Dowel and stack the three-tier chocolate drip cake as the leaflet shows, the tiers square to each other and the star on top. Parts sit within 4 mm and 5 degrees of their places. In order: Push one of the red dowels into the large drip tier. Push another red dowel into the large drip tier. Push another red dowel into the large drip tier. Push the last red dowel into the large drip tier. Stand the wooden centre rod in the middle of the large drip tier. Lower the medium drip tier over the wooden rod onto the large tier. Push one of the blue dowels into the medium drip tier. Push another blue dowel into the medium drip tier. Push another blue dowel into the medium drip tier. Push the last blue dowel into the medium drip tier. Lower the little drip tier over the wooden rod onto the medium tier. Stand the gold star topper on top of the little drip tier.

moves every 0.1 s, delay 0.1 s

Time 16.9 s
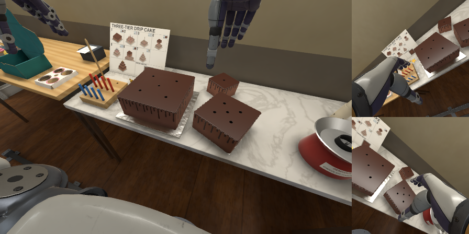C549 R523532328500600500536500593096t515488623i521606624m504606625r487607622l472604602e590505276 L423528334500600500464500407096t515512623i521394624m504394625r487393622l472396602e369534270

hold
Lm500502500
Li498500500m500519499r500511501l500502501
Li496500500m500544485r500542494l502524507
Li495500500m501554462r502563467l506554496
Lm502539457r503549448l507560468
Li498500500m502516470l505537455
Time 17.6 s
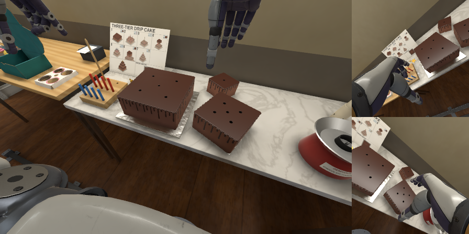C549 R523532328500600500536500593096t515488623i521606624m504606625r487607622l472604602e590505276 L423528334500600500464500407073t515512623i516396624m505452590r489458589l477452596e369534270

Lm501504488l501510466
Lm500501494l500500486
Lm500500496r500500498l500498495
Lm500500497r500499496l500499497 B500504500
B500514500
